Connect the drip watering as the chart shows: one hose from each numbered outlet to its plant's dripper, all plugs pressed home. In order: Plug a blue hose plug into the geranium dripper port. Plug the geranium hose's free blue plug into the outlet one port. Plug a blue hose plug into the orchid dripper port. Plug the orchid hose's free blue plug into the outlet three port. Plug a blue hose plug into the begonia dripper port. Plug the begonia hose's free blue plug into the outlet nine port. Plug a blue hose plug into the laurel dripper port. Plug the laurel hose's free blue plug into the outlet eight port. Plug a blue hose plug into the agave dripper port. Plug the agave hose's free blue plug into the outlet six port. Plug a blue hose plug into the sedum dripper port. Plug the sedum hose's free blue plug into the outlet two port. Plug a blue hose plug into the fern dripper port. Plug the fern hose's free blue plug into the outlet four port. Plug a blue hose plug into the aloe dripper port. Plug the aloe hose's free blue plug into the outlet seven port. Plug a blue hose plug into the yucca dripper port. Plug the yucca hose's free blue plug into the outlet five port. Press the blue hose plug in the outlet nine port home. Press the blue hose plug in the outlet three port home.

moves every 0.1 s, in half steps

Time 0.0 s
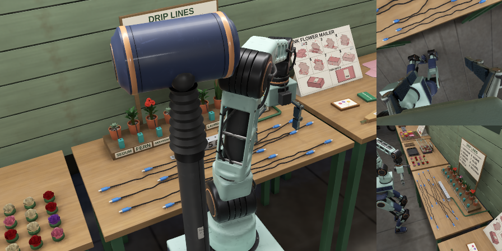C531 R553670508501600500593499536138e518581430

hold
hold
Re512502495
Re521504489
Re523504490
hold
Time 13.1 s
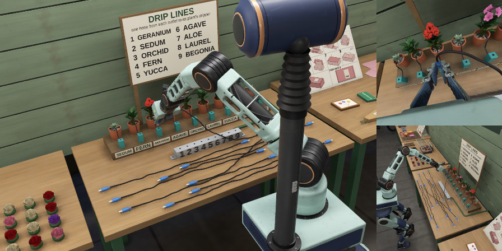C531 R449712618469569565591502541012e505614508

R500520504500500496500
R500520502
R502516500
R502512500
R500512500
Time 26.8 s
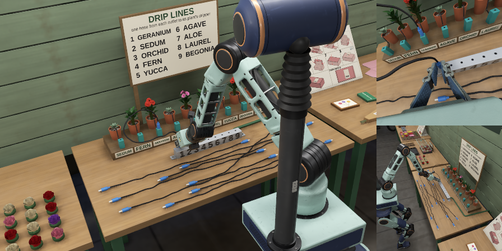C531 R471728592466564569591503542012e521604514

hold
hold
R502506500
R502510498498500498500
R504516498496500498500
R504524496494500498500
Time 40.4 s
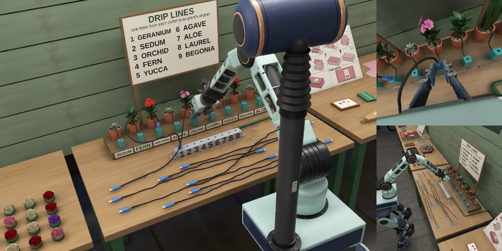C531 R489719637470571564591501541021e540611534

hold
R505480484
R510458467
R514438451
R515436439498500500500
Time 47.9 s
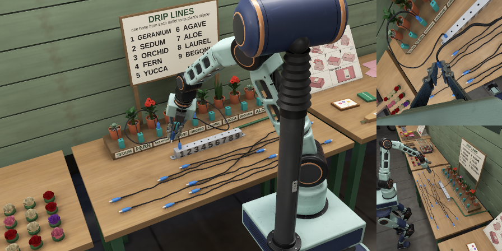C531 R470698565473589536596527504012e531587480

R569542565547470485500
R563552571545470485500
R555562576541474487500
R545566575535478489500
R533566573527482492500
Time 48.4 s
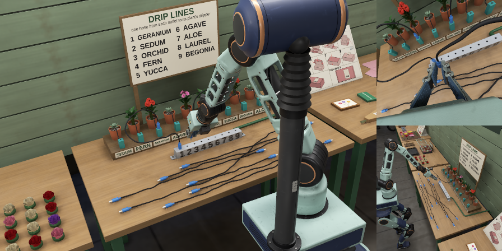C531 R486713585470573561593507536012e529591494

R517562567516488497500
R504550558
R496536548
R496518528
hold
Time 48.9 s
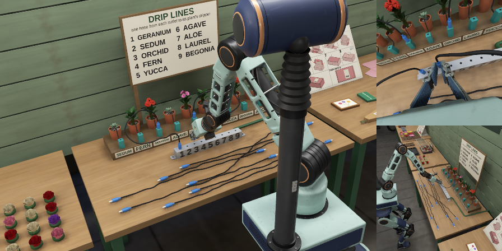C531 R487724599468569565591503542012e524600510

R500500500502500498500
hold
hold
hold
hold
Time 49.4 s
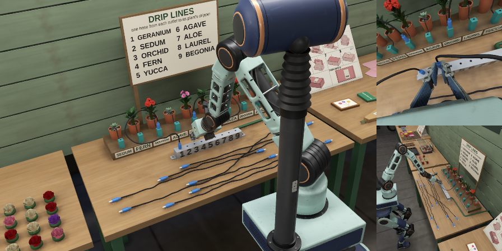C531 R487724599469569565591502542012e523601510

hold
hold
hold
hold
hold
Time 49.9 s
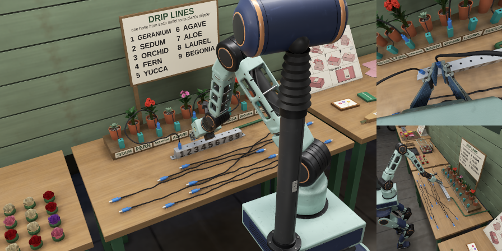C531 R487724599469569565591502542012e523601510

hold
hold
hold
R502506502
R502512502
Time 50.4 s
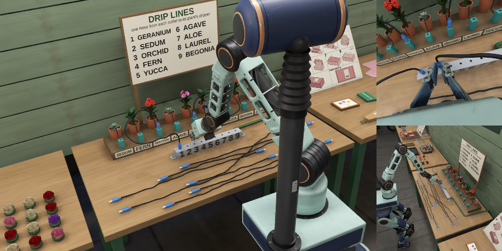C531 R487725599469569565591502542012e523601510

R500516502
R500516500
R502518498498500500500
R502522498
R502526496496500498500
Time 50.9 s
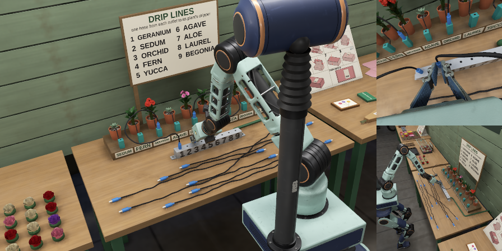C531 R487729599468569565591503542012e521604513

R502528496494500498500
R502530496
R502532496492500495500
R502526496
R502524498494500496500
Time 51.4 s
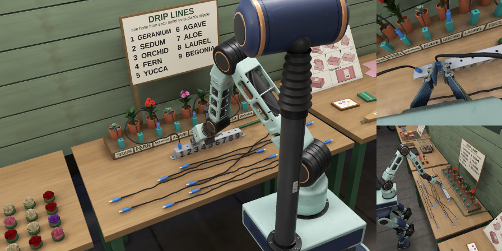C531 R487731599468569565591503542012e520605514

R502512498498500498500
R500502500500500498500
R500500500
hold
hold
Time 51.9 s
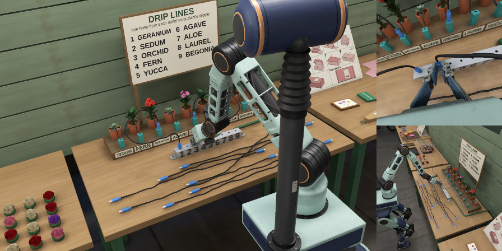C531 R487731599469569565591502542012e520605513

R502498500500500502510
R502498500500500500509
hold
R498500500
hold
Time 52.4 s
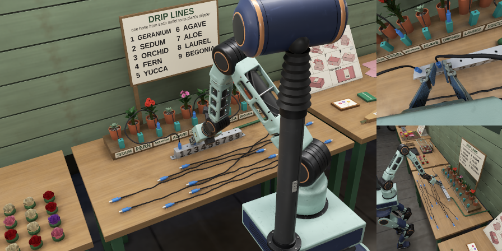C531 R487730599469569565591502542022e520604513

hold
hold
R507480486
R516458471
R525440460
R532430452498498498500
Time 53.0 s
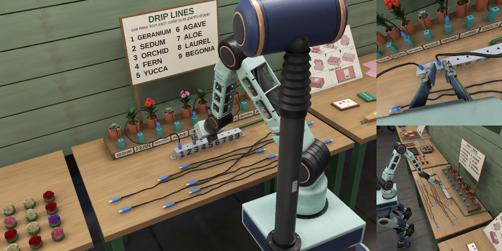C531 R491722593469569565591502541021e525597507

R544420447497490490500
R558414444493482479512
R572420451490478471500
R581434466488476467500
R575458483490480469500
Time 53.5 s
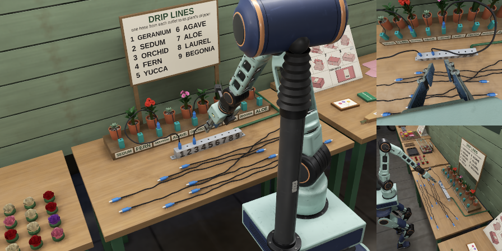C531 R508701580474579556582488556034e552582487

R564476497494482475500
R552486502493484479500
R558486506492484477500
R575492514490476469500
R590500525489470461500
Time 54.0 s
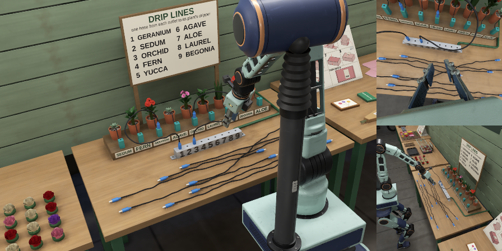C531 R526696581485587546566474571033e560581483

R598510533487468457500
R594514537487468457500
R589518541489468457500
R589522545489468455500
R583526548489468455500
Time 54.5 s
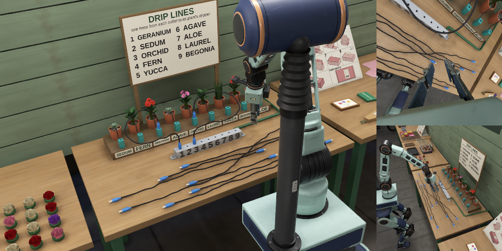C531 R552700591509594533527465590033e557584496

R583530550489468455500e469528566
R582532552489466455500e465532566
R578534552489468455500e469536566
R580536554489468455500e471542568
R580538558491468459500e469546568
